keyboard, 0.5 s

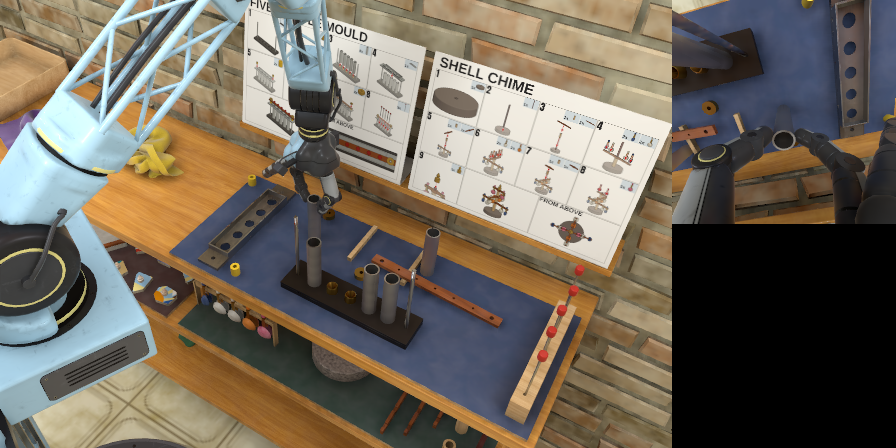R -35 950 1053, -1 100 1, -67 -1 74, 27, tips 0 -27 176, 30 125 157, 0 24 178, -30 125 157. Camera 1078, 1 70 72, 100 -1 0

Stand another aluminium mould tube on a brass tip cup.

> r1 x18 thumb 0 9 -4 index 0 -11 9 middle 0 -17 -8 ring 0 -11 9
